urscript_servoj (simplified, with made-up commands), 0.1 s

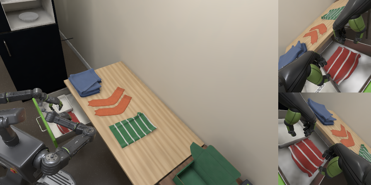R joints 71 9 -86 110 35 -103 100, 418 59 863, 1 6 -100, 99 -11 0, 32, tips 15 23 124, 21 70 125, 4 70 125, -12 70 122, -27 72 109. L joints 67 58 -73 106 82 -53 -1, 484 189 862, -4 -5 -100, -69 72 -1, 32, tips 15 -23 124, 21 -70 125, 4 -70 125, -13 -71 121, -28 -73 109. Torso joints 369. Base. Camera -212 -708 2217, 67 20 -72, 42 -90 14
right: servoj([1.2326, 0.1487, -1.4927, 1.9242, 0.6049, -1.8044, 1.7499])
right: rq_move(171)
right: set_thumb([0.015, 0.023, 0.124])
right: set_index([0.021, 0.070, 0.125])
right: set_middle([0.004, 0.070, 0.125])
right: set_ring([-0.012, 0.070, 0.122])
right: set_little([-0.027, 0.072, 0.109])
left: servoj([1.1654, 1.0186, -1.2793, 1.8480, 1.4239, -0.9200, -0.0146])
left: rq_move(171)
left: set_thumb([0.015, -0.023, 0.124])
left: set_index([0.021, -0.070, 0.125])
left: set_middle([0.004, -0.070, 0.125])
left: set_ring([-0.013, -0.071, 0.121])
left: set_little([-0.028, -0.073, 0.109])
set_torso([0.369])
set_base([0.000, 0.000, 0.0000])

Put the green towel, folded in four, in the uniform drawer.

right: servoj([1.2338, 0.1480, -1.4907, 1.9231, 0.6062, -1.8050, 1.7487])
right: rq_move(150)
right: set_thumb([0.015, 0.016, 0.124])
right: set_index([0.021, 0.077, 0.125])
right: set_middle([0.004, 0.077, 0.125])
right: set_ring([-0.012, 0.077, 0.122])
right: set_little([-0.027, 0.079, 0.109])
left: servoj([1.1667, 1.0184, -1.2781, 1.8471, 1.4257, -0.9217, -0.0156])
left: rq_move(150)
left: set_thumb([0.015, -0.016, 0.124])
left: set_index([0.021, -0.077, 0.125])
left: set_middle([0.004, -0.077, 0.125])
left: set_ring([-0.013, -0.078, 0.121])
left: set_little([-0.028, -0.080, 0.109])
set_base([0.000, 0.000, 0.0006])
